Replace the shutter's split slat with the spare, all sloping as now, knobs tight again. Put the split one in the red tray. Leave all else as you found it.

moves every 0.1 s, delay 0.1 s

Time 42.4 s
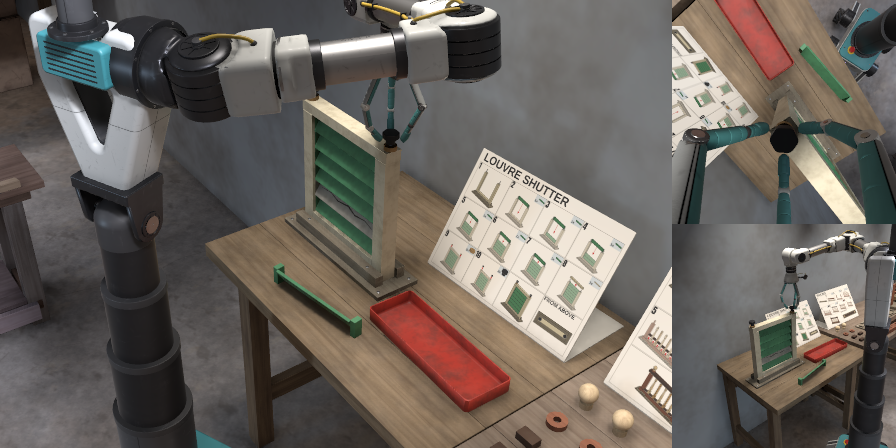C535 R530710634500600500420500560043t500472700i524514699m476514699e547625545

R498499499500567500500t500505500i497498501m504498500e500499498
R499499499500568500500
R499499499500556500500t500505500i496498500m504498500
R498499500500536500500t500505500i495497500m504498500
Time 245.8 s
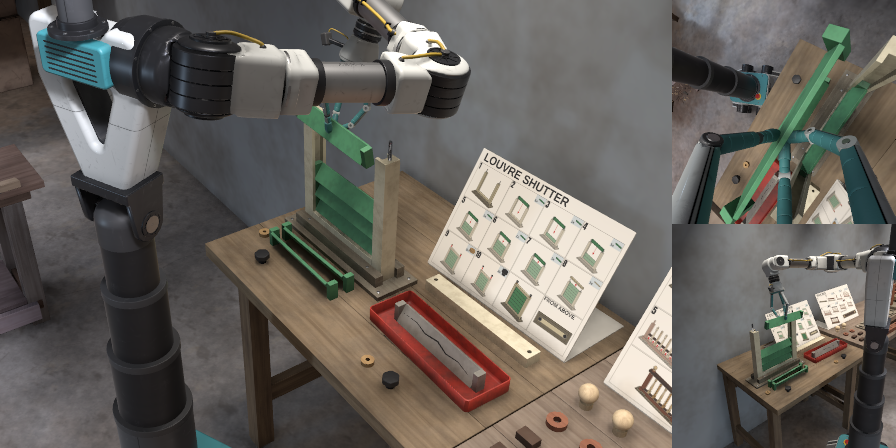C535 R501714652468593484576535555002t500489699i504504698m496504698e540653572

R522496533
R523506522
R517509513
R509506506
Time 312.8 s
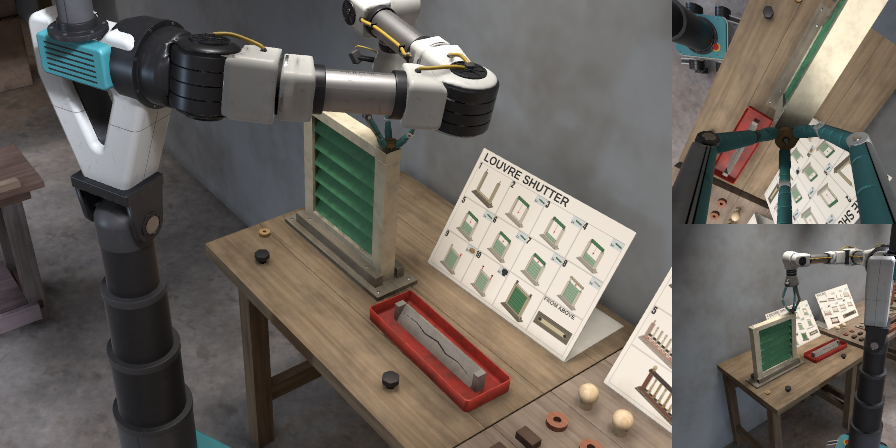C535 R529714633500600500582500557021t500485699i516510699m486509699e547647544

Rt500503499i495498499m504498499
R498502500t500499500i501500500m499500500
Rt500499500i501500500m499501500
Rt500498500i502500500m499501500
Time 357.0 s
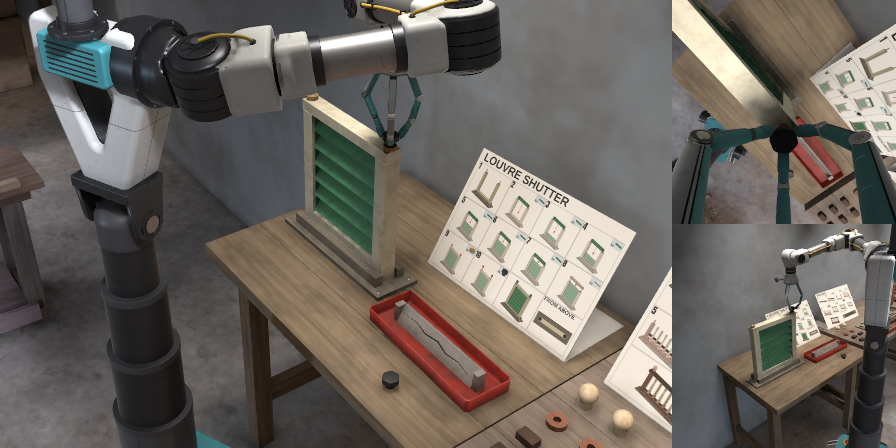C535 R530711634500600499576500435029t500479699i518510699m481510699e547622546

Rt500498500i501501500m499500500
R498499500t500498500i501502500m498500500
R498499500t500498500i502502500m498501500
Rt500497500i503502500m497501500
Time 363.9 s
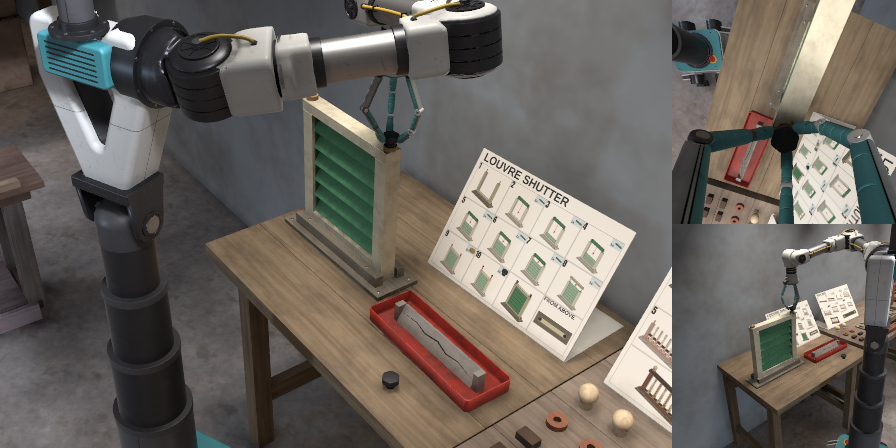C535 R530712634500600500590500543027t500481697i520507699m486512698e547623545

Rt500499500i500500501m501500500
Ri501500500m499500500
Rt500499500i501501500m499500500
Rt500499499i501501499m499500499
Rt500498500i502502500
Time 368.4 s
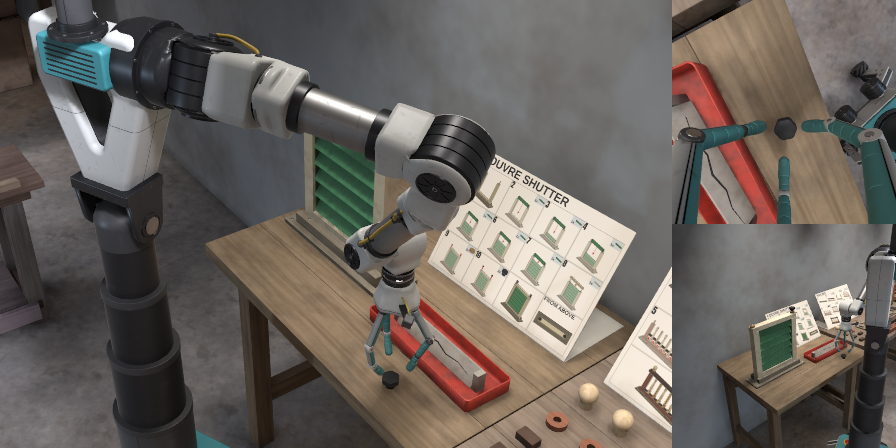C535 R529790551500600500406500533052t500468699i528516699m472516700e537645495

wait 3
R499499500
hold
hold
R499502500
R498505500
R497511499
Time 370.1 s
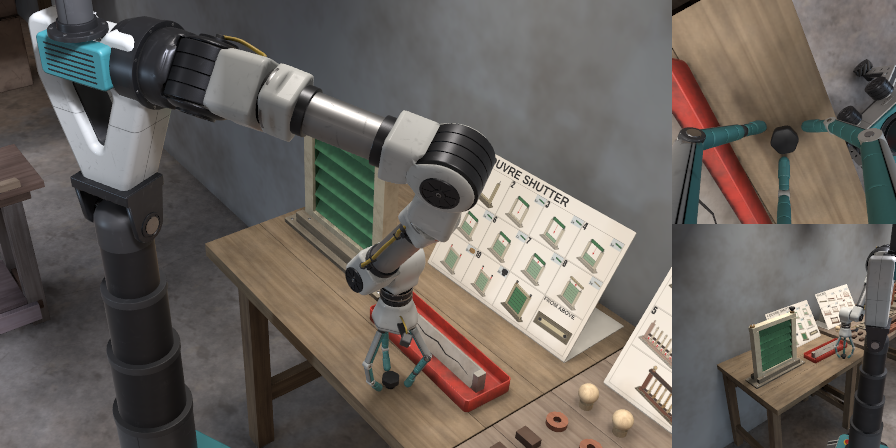C535 R529801550500600500406500534052t500468699i528516699m472516700e539652501

R499499500t500503500i498499500m503498500
Rt500508500i493496500m507496500
Rt500512500i490495500m511494500
Rt500512500i490495500m511494500
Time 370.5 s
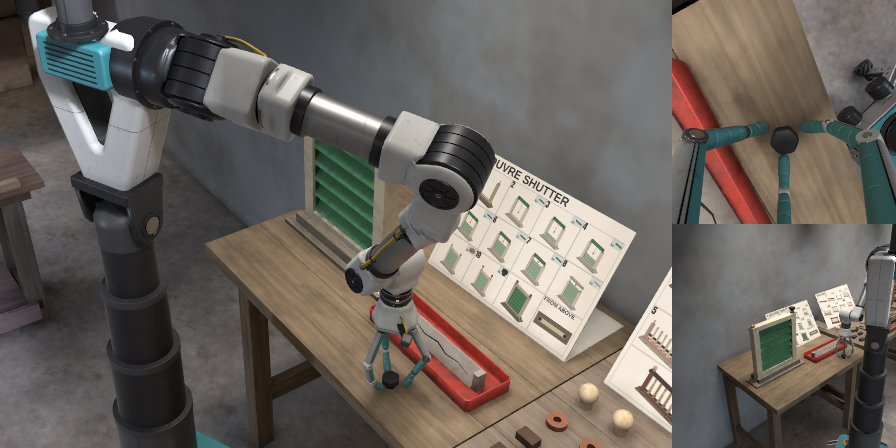C535 R529801551500600500406500534041t500473699i524514699m477514700e539652501

Rt500502500i498499500m503498500
Rt500507497i491494497m510494496
Rt500514495i482489493m519489492
Rt500519493i476486490m524486490
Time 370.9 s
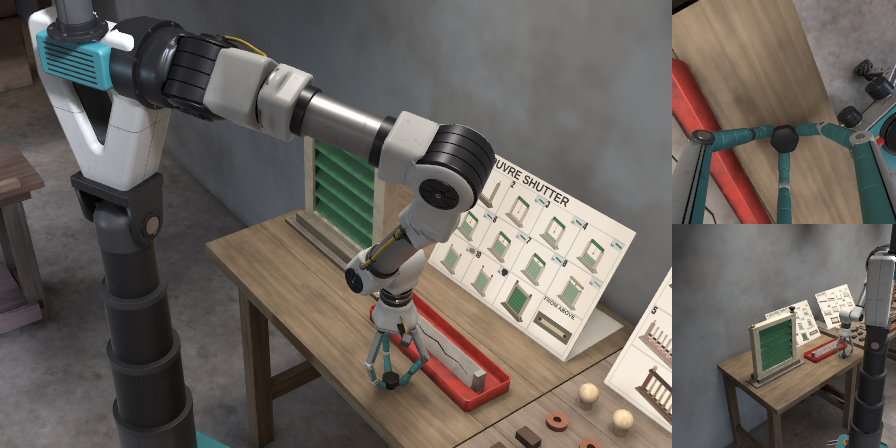C535 R529801551500600500406500534030t500479699i520511699m482511699e539652501

Rm522486491
Ri476487491
Rt500517495
hold
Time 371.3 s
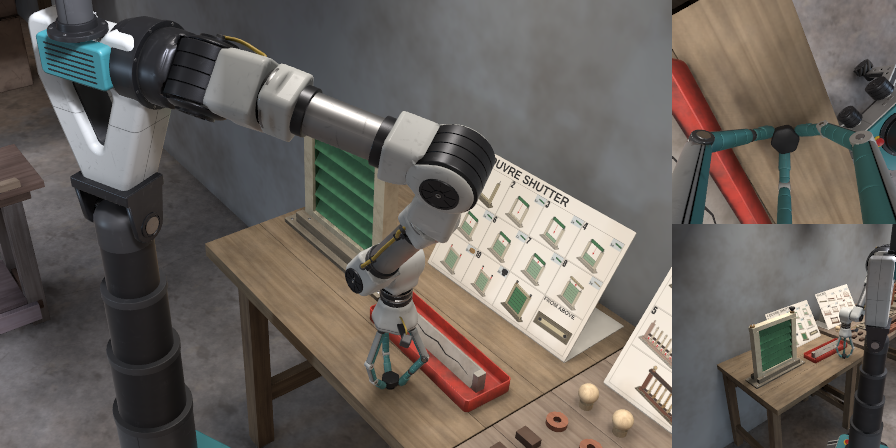C535 R529801550500600500406500534028t500481698i519511699m483511699e539652501

hold
R499493500
R498486500
R497472505500499500500
R493461512500496500500
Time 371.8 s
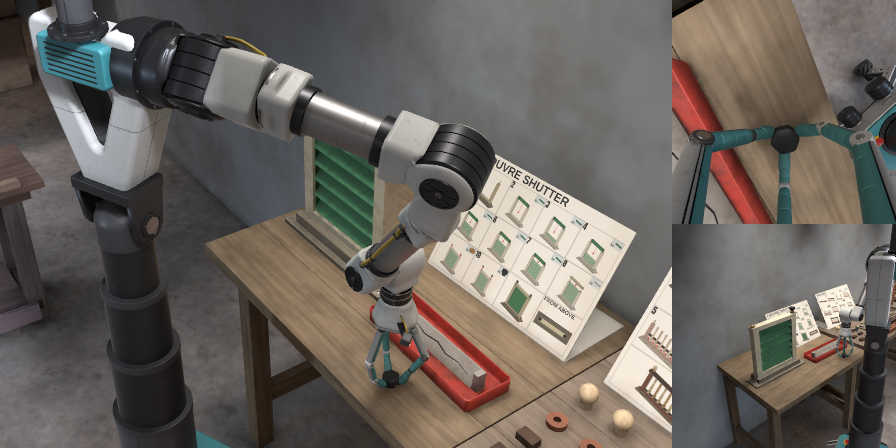C535 R529800550500600500406500534028t500481698i519511699m483511699e538651500

R488456526500489500500
R482458540500482500500
R478463551500478500500
R476466557499476500500
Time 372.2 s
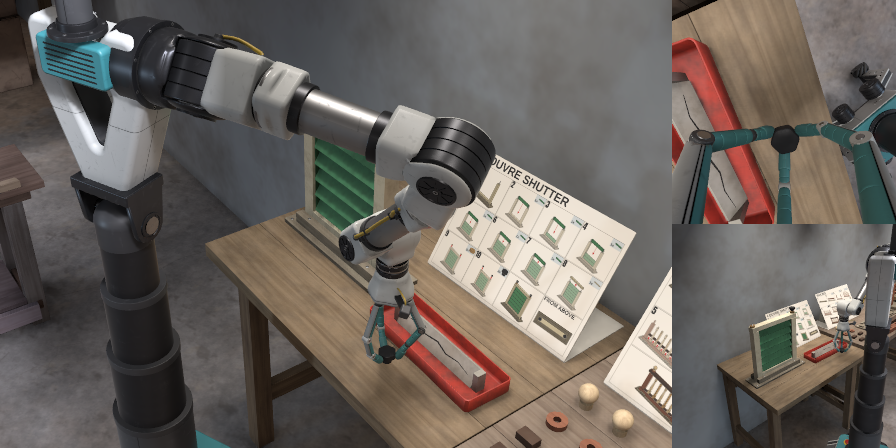C535 R526787557500600501403500524028t500481698i519511699m483511699e537647497

R475467558499475500500
R474468558500475500500
R474468558500475500500
R474468558500475500500
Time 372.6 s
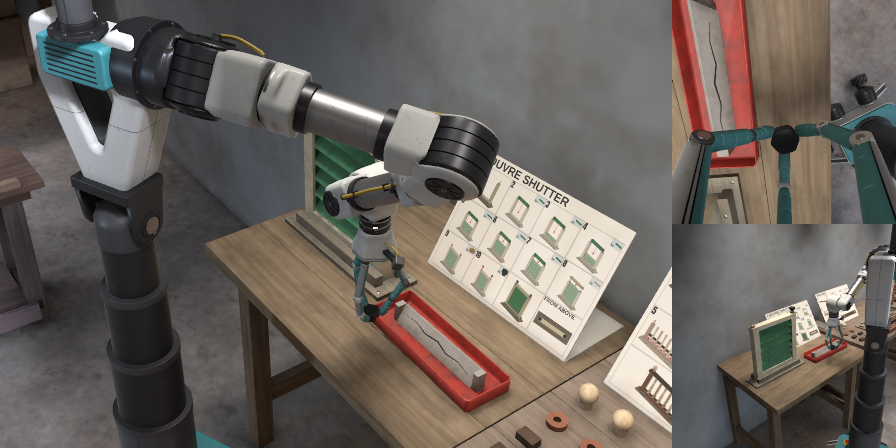C535 R518776576500600500400500496028t500481698i519511699m483511699e541650506

R474468558500476500500
R475468558500476500500
R475468557500476500500
R475467558500475500500
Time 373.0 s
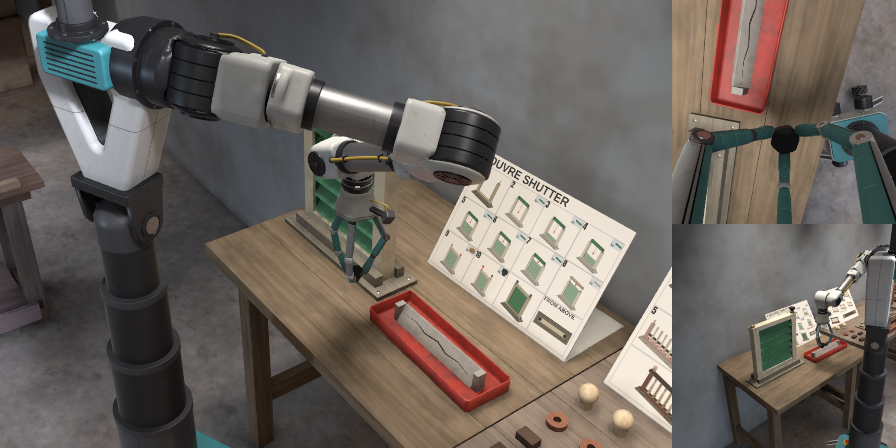C535 R510766595500600500405500469028t500481698i519511699m483511699e544653521

R474467558500475500500
R474467558500475500500
R474468558500476500500
R475468558500476500500
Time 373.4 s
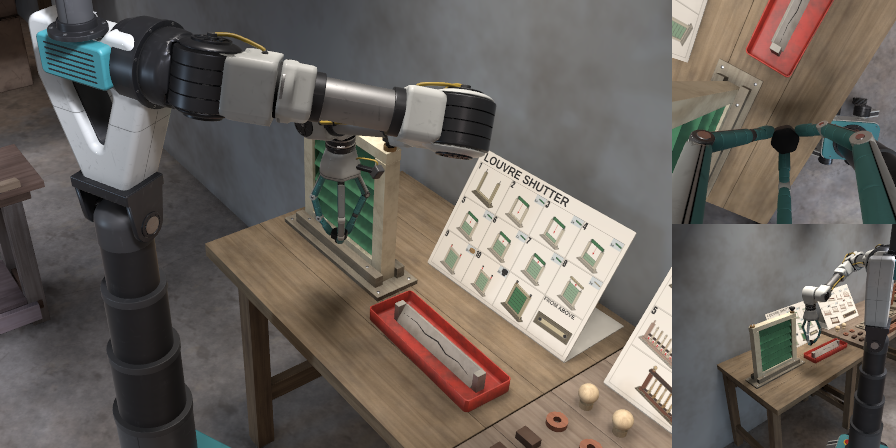C535 R502756615500600500418500443028t500481698i519511699m483511699e546654540

R475468558500476500500
R474467558500475500500
R474467557500475500500e488482557
R474467557501475500500
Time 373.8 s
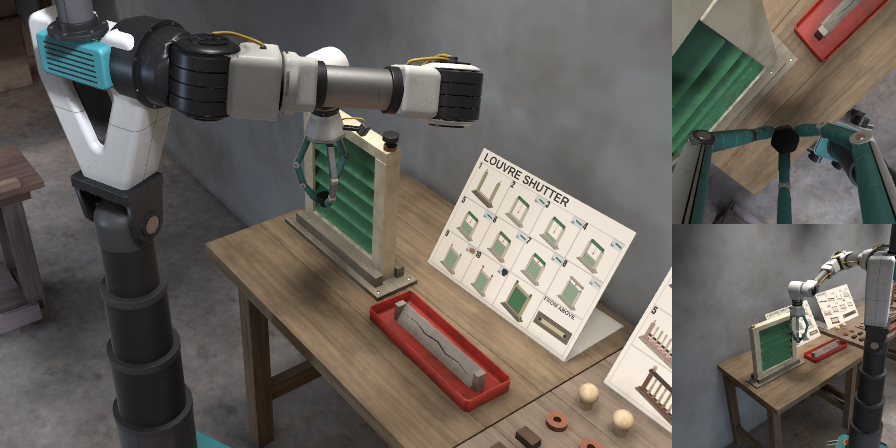C535 R495746634500600500436500423028t500481698i519511699m483511699e544651561

R475468557501476499500
R475468557501476500500
R474467558500476500500t500516495i476487490m523486490
R474467558500475500500
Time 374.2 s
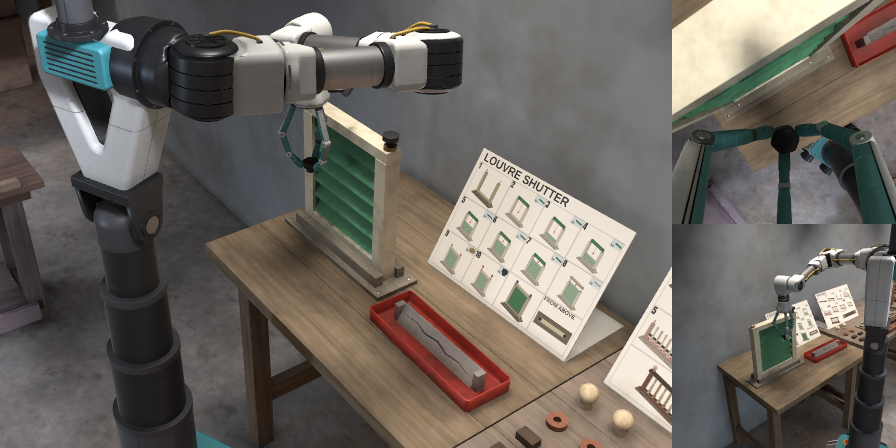C535 R487735653500600500461500408028t500481698i519511699m483511699e538645580

R475467558501475500500
R477466557501475500500
R486462555501474500500
R497457551501473499500
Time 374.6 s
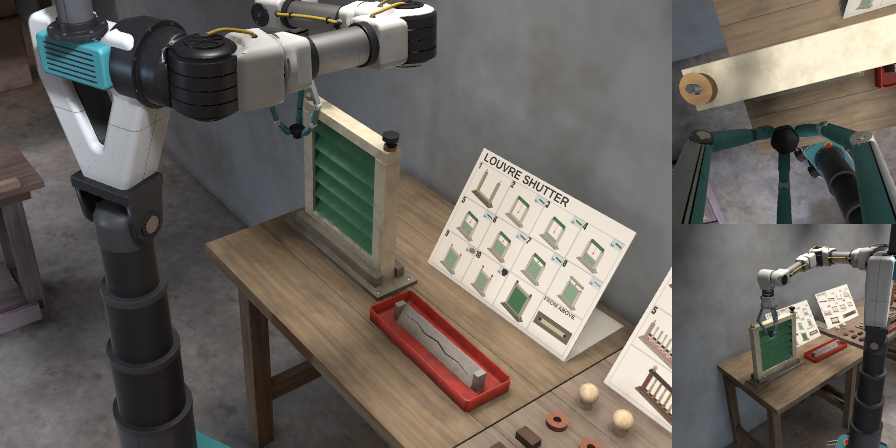C535 R479725672500600500488500401028t500480698i518511698m483510699e529640596

R512453544501473499500
R524452536501474500500e486477516
R528462528500478500500e490481510
R526475520500482500500e493488507
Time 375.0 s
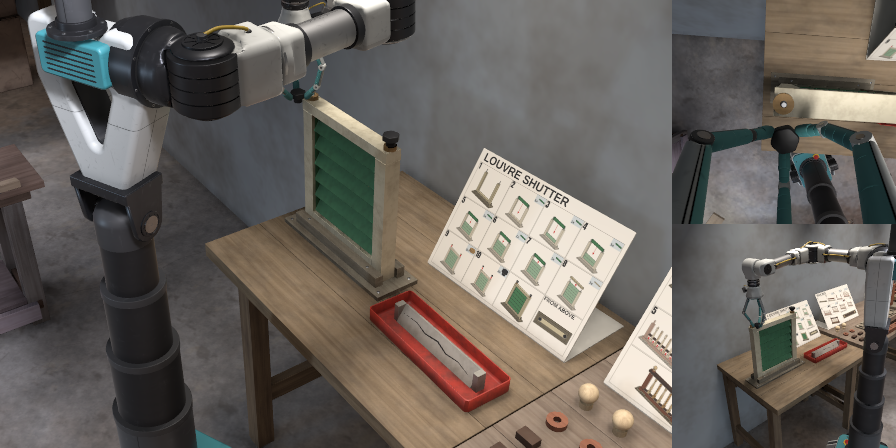C535 R481711688500600500519500402028t500480698i518511698m483510699e521633605

R516493512e496499504
R507506506e498504502
R501510501501498499500
R499506500
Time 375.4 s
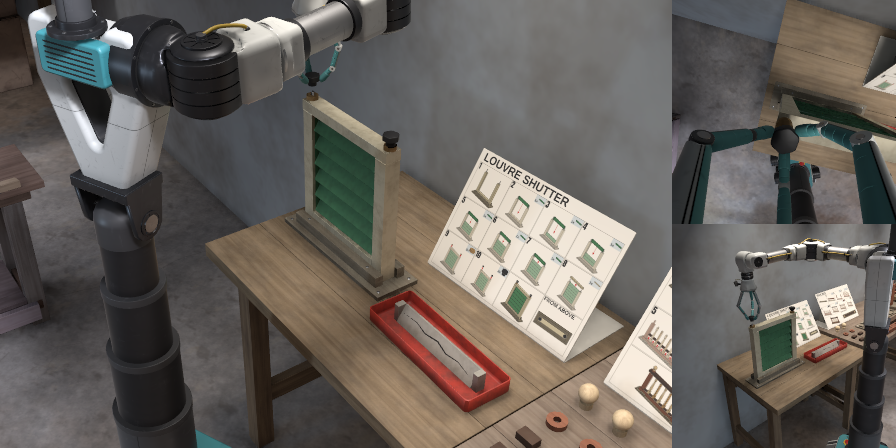C535 R488706694500600500534500406028t500480698i518511698m483510699e520631607

hold
R499499499500500500500
hold
hold
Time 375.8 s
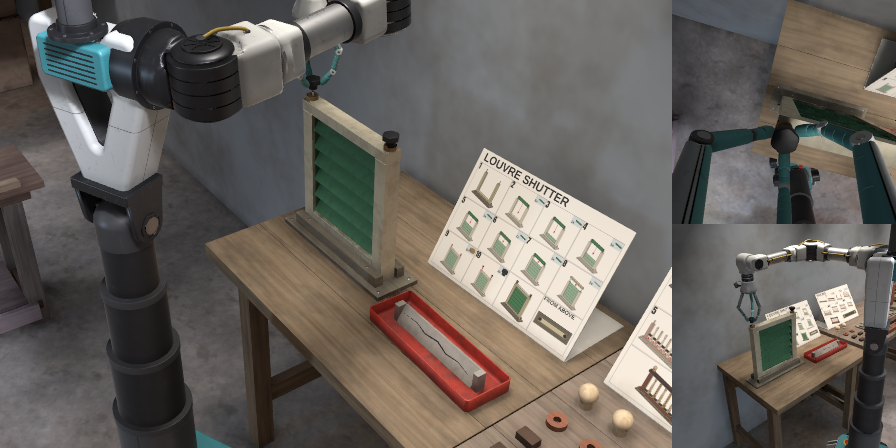C535 R489708694501600501534500406028t500480698i518511698m483510699e520631607

R498502499
R497504499
R497506499
R498506500
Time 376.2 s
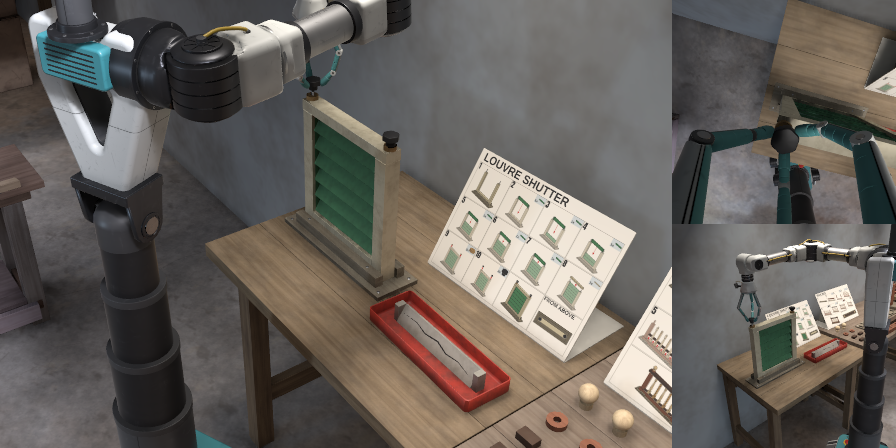C535 R489708694500600500534500406028t500480698i518511698m483510699e520632607

R498505500
R498503500
hold
hold
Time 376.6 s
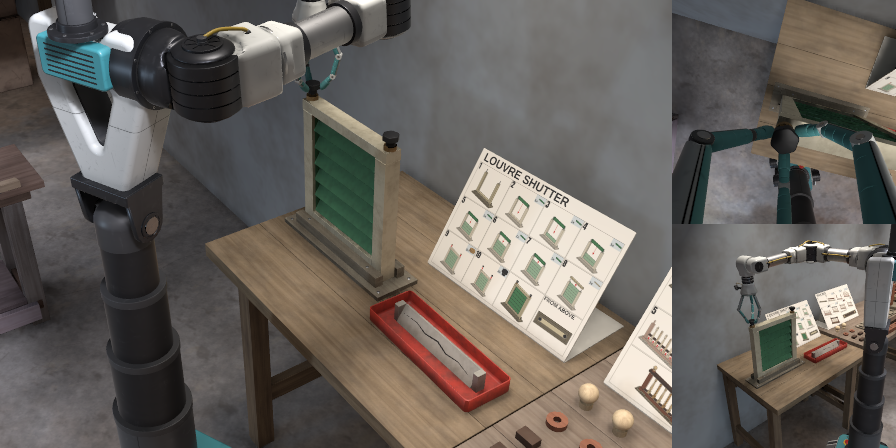C535 R488710694500600500534500406028t500480698i518511698m483510699e520633607

R499501500500523500500
R499501500500546500500
R499500500500564500500e499500502
R498500499500570499500
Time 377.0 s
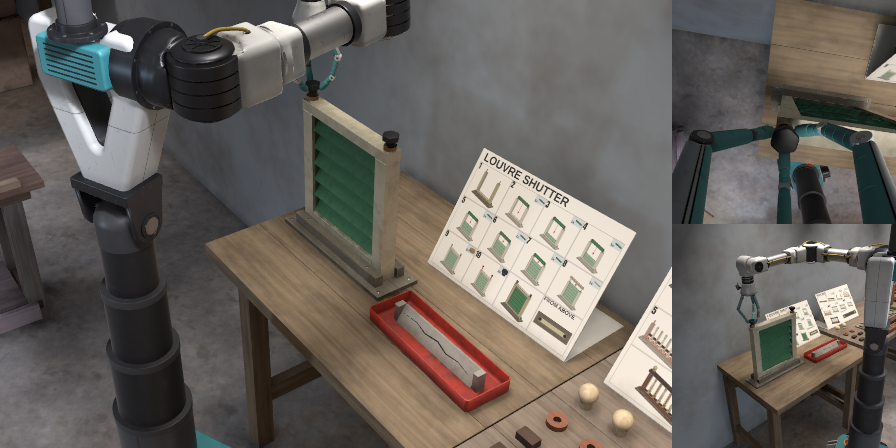C535 R488710694500600500515500401028t500480698i519511698m483511699e520633607

R498500499499572499500
R498501499499573499500
R498500499500573500500
R498500499500572500500
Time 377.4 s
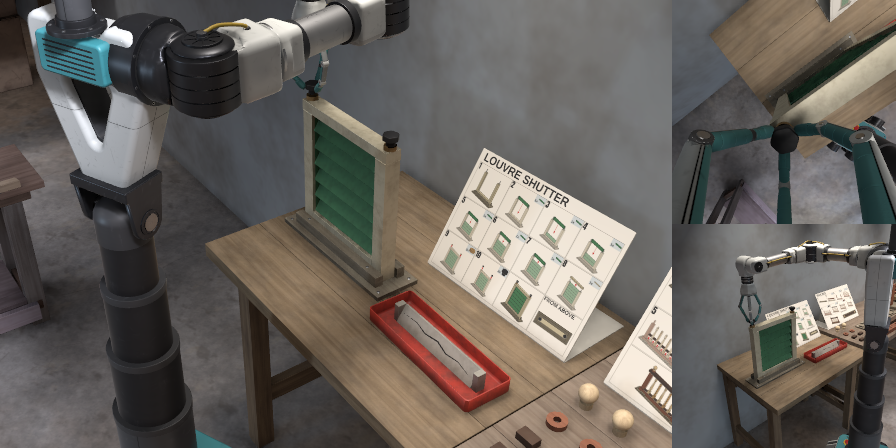C535 R488711694501600499439500420028t500480698i519510698m483510699e519633608

R498500499500572500500
R498500499499572499500
R498500499499573499500
R498500499499573499500
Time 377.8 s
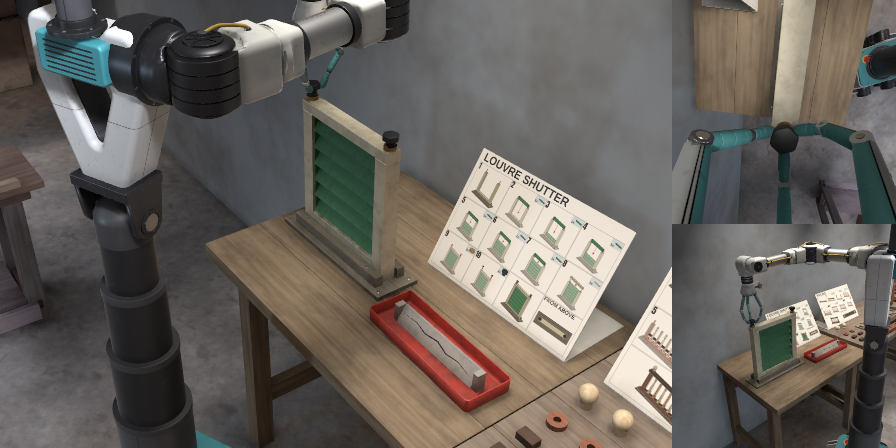C535 R489711694500600499400500490028t500480698i519510698m483510699e519635608

R498500499500572500500
R498500499500572500500
R497500499500572500500
R497500499499573499500
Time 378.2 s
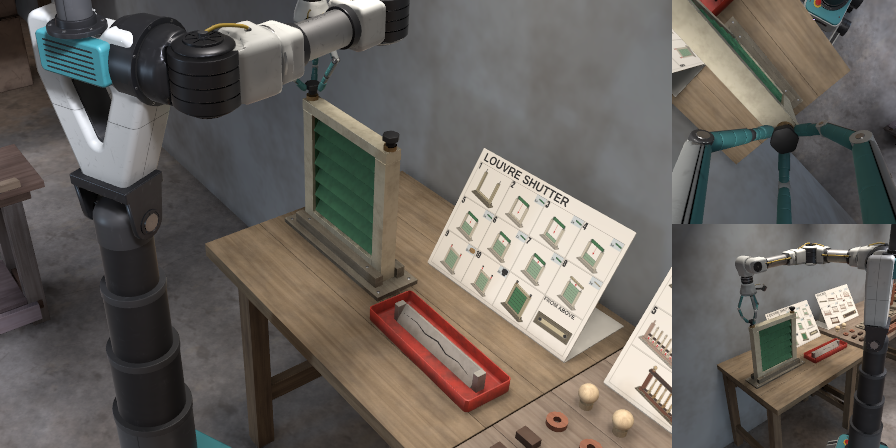C535 R489711694500600499425500567028t500480698i519510698m483510699e519636607

R497500499499573499500
R497500500500572500500
R497500500500572500500
R497500500500572500500
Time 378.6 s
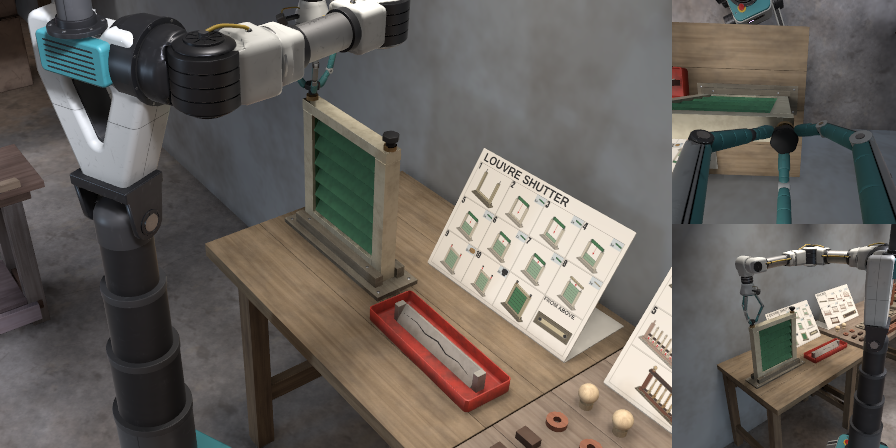C535 R489711694499600499498501600028t500480698i518510698m483510699e519638607

R497500500500573500500
R497499500500573499500
R497499500500572499500
R498499500500572500500
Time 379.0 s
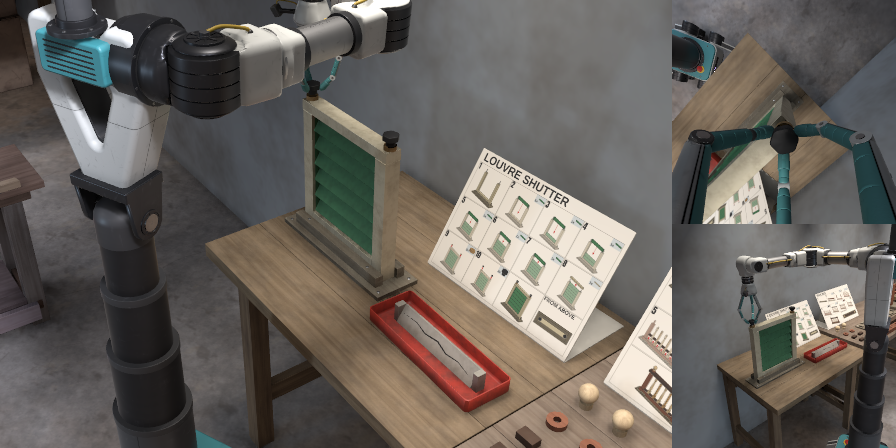C535 R489711693499600500572501569028t500480698i518510698m483510699e520640607

R498500500500572500500
R498499500500573500500
R498499500500573499500
R498499500500569499500t500512497i482491494m517489494
